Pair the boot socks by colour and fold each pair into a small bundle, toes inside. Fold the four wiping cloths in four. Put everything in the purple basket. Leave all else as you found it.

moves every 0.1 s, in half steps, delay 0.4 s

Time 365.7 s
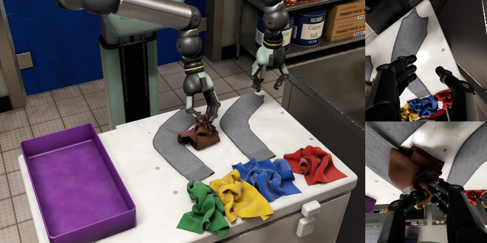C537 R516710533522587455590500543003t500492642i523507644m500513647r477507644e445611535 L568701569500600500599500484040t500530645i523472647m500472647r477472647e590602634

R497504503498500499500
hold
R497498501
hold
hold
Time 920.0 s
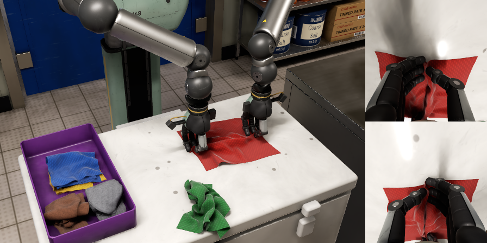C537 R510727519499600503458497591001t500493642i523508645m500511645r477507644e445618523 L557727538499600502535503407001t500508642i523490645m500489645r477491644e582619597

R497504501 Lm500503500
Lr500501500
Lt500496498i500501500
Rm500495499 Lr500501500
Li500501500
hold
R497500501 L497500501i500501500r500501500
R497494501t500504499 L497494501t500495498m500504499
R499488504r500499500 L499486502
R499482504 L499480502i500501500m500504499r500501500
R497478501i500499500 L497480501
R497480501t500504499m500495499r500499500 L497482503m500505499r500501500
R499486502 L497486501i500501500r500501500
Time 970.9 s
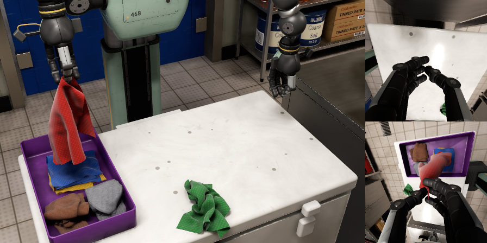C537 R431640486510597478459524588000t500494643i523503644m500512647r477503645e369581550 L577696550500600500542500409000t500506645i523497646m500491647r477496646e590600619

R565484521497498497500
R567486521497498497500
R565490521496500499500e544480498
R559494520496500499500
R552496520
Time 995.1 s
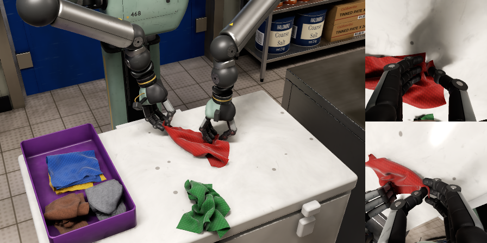C537 R485720541534593484416538539000t500495643i523503644m500512647r477503645e409611519 L526726532495600501595505468011t500513642i523485645m500484645r477483645e570622584

L497502503t500497499i500503499
L496502505t500497499i500503499m500503499r500503500
L496504505t500497499r500503500
hold
L496502505
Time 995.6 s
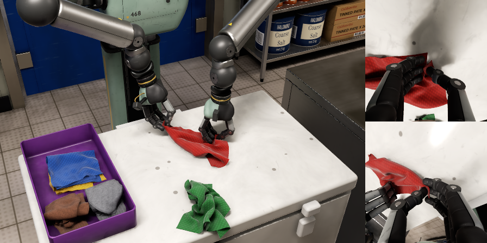C537 R485720541534593484416538539000t500495643i523503644m500512647r477503645e409611519 L525727532495600501595505468004t500509642i523489645m500488645r477487645e569622584

Li500501500m500502500
Lr500501500
L499504504t500497499
Li500501500m500503499
hold
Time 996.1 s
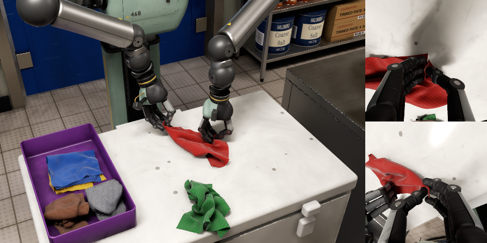C537 R485720541534593484416538539000t500495643i523503644m500512647r477503645e409611519 L524727533495600501595505468001t500508641i523492645m500489645r477491644e569623584

hold
L499496502
L501494503
L501490503r500501500
L500484504
L499480502
L499480502i500501500
L501480503
L502478501
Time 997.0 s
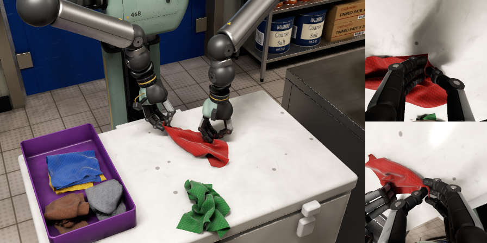C537 R485720541534593484416537539000t500495643i523503644m500512647r477503645e409611519 L524726533495600502595505468000t500507641i523492644m500489645r477491644e569622584

L504474501t500497499
L508470501
L513468501
L513470501
L507480503r500501500
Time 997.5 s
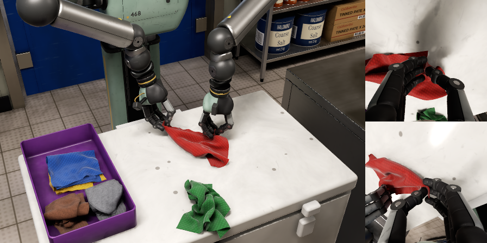C537 R485720541534593484416538539000t500495643i523503644m500512647r477503645e409611519 L524721533495600501595505468000t500507641i523493644m500489645r477492644e570619585

hold
Lt500497499
Lm500504499
hold
hold
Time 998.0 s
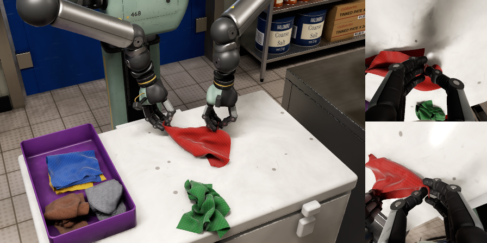C537 R485720541534593484416538539000t500495643i523503644m500512647r477503645e409611519 L527713533495600501595505468000t500507642i523493644m500489645r477492644e571615587

L501500503m500504499
hold
Li500501500
Lt500496499
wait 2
R505478498496490505500 L511480500499496497500m500505499r500501500
R511458494494482510500 L520460499495490496500i500501500
R514450491493478512500 L522452498493488495500t500496498
R514452491493478512500 L522454498493488495500r500501500e501470513
R515452489493476512500 L522456498496488494500m500506498e495460513
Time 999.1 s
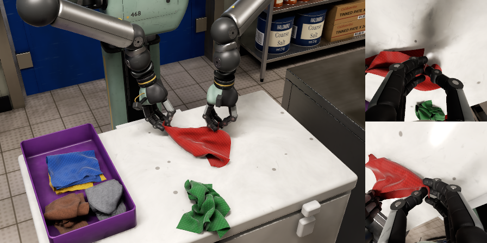C537 R486718540533593484414537536000t500495643i523503644m500512647r477503645e410609519 L528712532496600501595504469000t500506642i523494644m500489646r477493644e571614588

R514454486494476510500 L521456495496488494500t500495498e492454514
R514454486494478510500 L519456495495488496500e495464513
R514456486494480510500 L519458496493488495500
R517456485494480510500 L520460497495488496500
R517456483495480509500 L522460498496488499500i500501500r500501500
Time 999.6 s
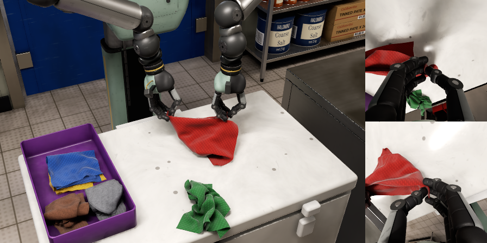C537 R490706537526595485405528515000t500495643i523503644m500512647r477503645e413598523 L534700531501600496598498480000t500507642i523495644m500489646r477494644e572605592

R517456483495480507500 L520460497496490500500e500472517
R515456482495482507500 L520462499496490499500e493464519
R514456480493482506500e508474518 L518460498496488499500e494472515
R515458478493482506500e508476518 L518462498496488499500e499482513
R517458479495480507500e511478515 L520462497494488498500e501486513
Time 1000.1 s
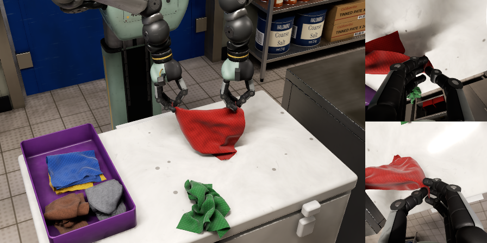C537 R494694532521597484402520495000t500495643i523503644m500512647r477503645e415590528 L540690530503600492600496491000t500506642i523496644m500489646r477495644e573598597

R519460479495480507500e512482513 L520466497496490499500e502488511
R520460476495482507500e514482514 L519464495496490500500e500486511
R518462477495482507500e516484515 L517464494496488500500e493480512
R518464477493480506500e518484514 L519464495494488498500e489472513
R518464475493480506500e520486514 L517464494494490498500e490478509
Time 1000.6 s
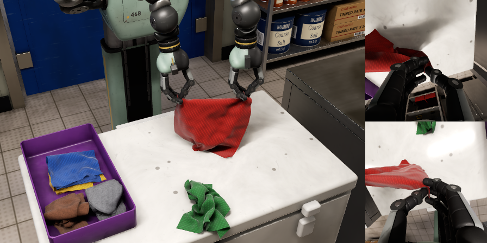C537 R498684527518597483403514479000t500495643i523503644m500512647r477503645e416585532 L545681529506599489600494501000t500506642i523496644m500489646r477495644e573593601

R518466475495482507500e525488514 L518466492494490500500e495486507
R521468474495482507500e527488515 L521468491496490500500
R523470473495480507500e528488515 L521466489496490500500
R522470470495480507500 L520466486494490500500
R523470468495480507500 L520468486494490498500
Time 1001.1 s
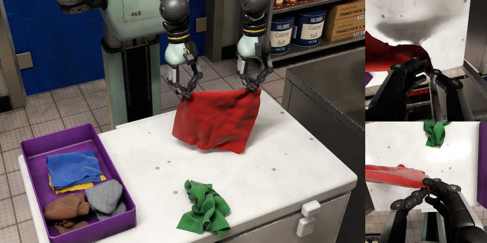C537 R503674520515597481408507461000t500495643i523503644m500512647r477503645e421580536 L550671526507599485599494511000t500506642i523496644m500489646r477495644e571587605

R523470468493480506500 L518466486494490498500
R523472468493480506500 L519468484494490500500
R522476470495482507500 L518472486494490500500
R514484482 L512482492
R504494495497496501500 L503492499498498499500
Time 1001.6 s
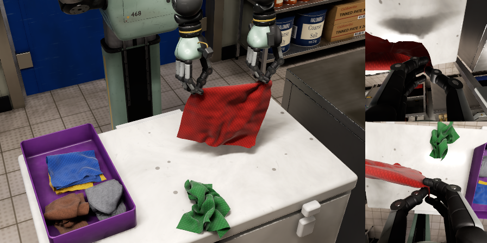C537 R510666511512597480417499444000t500495643i523503644m500512647r477503645e428576540 L557663522509598481598495521000t500506642i523496644m500489646r477495644e571584607

hold
hold
L497498501
hold
hold
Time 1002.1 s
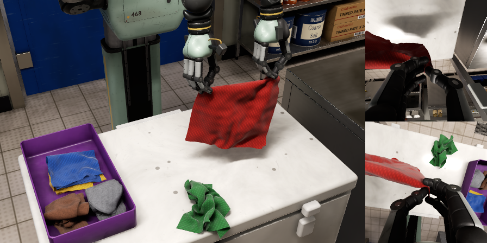C537 R514662506510597478423493436000t500495643i523503644m500512647r477503645e434575544 L560658519510597478596496527000t500506642i523496644m500489646r477495644e570583608

hold
hold
hold
hold
hold
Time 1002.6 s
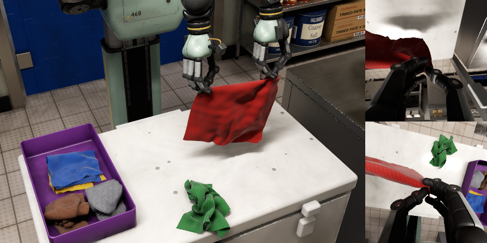C537 R514662506511597478423493436000t500495643i523503644m500512647r477503645e434575544 L560658519510597478596496527000t500506642i523496644m500489646r477495644e570583607

hold
hold
hold
hold
hold
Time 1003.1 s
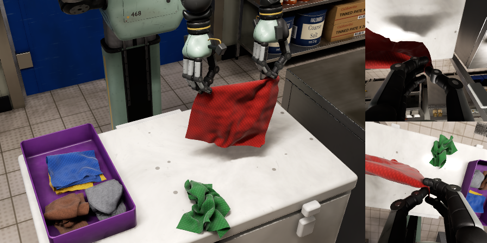C537 R514662506511597478423494436000t500495643i523503644m500512647r477503645e434575544 L560658519510597478596496526000t500506642i523496644m500489646r477495644e570583607

hold
hold
hold
hold
hold
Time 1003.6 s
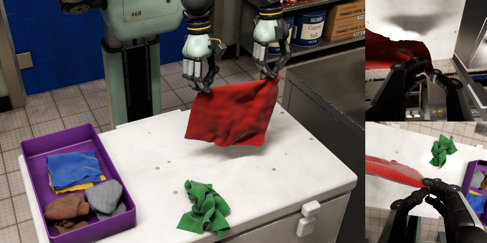C537 R514662506511597478423494436000t500495643i523503644m500512647r477503645e434575544 L560658519510597478596496526000t500506642i523496644m500489646r477495644e570583607

hold
hold
R489498524502498501500 L487496527500498500500
R480498546 L479494550500496500500e511484532
R477496555500498500500 L476492562500496500500e508476542
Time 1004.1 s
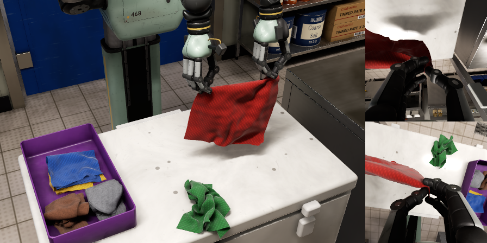C537 R514662506511597478423494436000t500495643i523503644m500512647r477503645e434575544 L560658519510597478596496526000t500506642i523496644m500489646r477495644e570583607

R476496557500496500500 L474494563499494502500e508482540
R476498551500496500500 L476496557499494502500
R478500545 L480498552
R481498544501498503500 L481498550502496501500
R481498544501496503500 L479498550500494500500
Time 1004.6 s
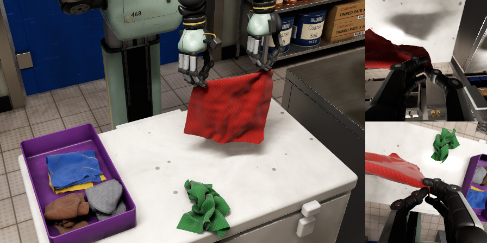C537 R509662516511597478425494434000t500495643i523503644m500512647r477503645e429573544 L555657531511597478595496530000t500506642i523496644m500489646r477495644e573579617

R479498548 L479498550e505486532
R479500548 L477498553499498502500e498478538
R479500550 L477498555e502486535
R479502550 L477502555502498501500e507496531
R479504548 L477502553
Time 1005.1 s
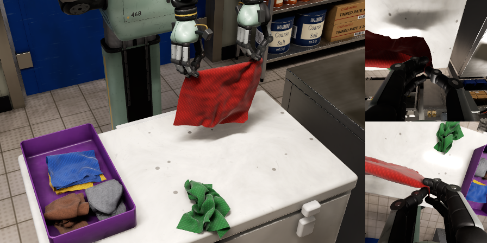C537 R505662527510597479427493432000t500495643i523503644m500512647r477503645e425571546 L551657543511597478594497534000t500506642i523496644m500489646r477495644e576578623

R481506544 L481502550500498500500
R482506542e495492509 L482504547
R484506537 L482504540500498500500
R487508529 L485506533501498503500
R490510520 L489506522501498503500
